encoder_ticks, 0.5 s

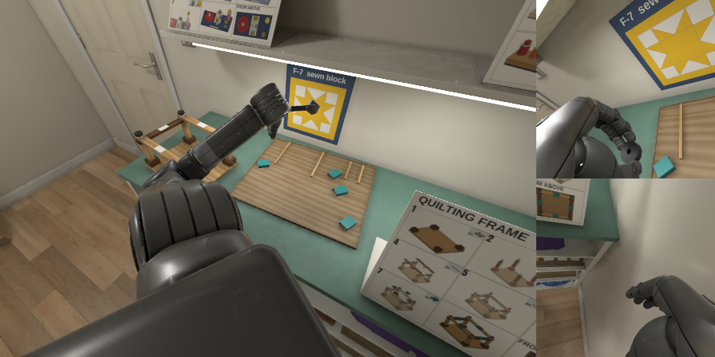R joints 119 101 -112 137 -105 82 -133, 277 -376 204, -25 5 -97, 95 -16 -26, 96, tips 15 -12 123, 21 106 124, 4 106 125, -13 107 122, -28 104 102. L joints -12 55 35 124 18 -102 57, 318 590 224, 10 21 -97, -41 -88 -24, 20, tips 15 -29 124, 23 -65 125, 6 -64 126, -10 -42 56, -22 -42 51. Torso joints 365. Base. Head 62 46. Camera 28 72 619, 32 62 -72, 88 -47 0
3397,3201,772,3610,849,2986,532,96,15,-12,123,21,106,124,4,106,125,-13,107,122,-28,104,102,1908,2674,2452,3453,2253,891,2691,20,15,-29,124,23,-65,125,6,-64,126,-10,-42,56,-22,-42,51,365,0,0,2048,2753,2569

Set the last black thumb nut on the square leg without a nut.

3398,3199,773,3609,850,2988,532,96,15,-12,123,21,106,124,4,106,125,-13,107,122,-28,104,102,1761,2530,2753,3520,2273,850,2560,5,16,-44,120,22,-59,123,6,-57,123,-10,-42,56,-21,-41,51,364,0,0,2048,2754,2569
